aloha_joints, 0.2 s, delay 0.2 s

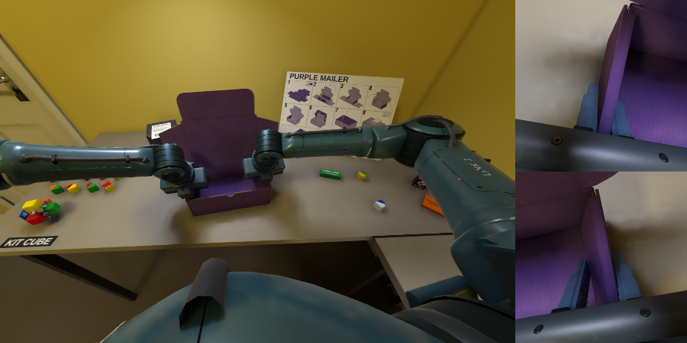R joints 83 36 -95 109 57 -78 78, 502 -114 34, 43 -1 -90, 0 -100 1, 29. L joints 98 30 -114 107 66 -64 84, 501 101 22, 41 -1 -91, -2 -100 0, 9. Torso joints 293. Base. Head -13 43. Camera 109 -18 446, 71 -16 -69, -22 -98 0
[1.708, 0.526, -1.985, 1.862, 1.145, -1.124, 1.464, 0.08, 1.457, 0.620, -1.653, 1.900, 0.992, -1.363, 1.363, 0.27, 0.293, 0.000, 0.000, 0.000, -0.220, 0.759]

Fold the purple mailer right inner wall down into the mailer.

[1.693, 0.525, -1.998, 1.863, 1.105, -1.114, 1.488, 0.00, 1.457, 0.640, -1.652, 1.902, 0.998, -1.361, 1.340, 0.00, 0.292, 0.000, 0.000, 0.000, -0.220, 0.759]
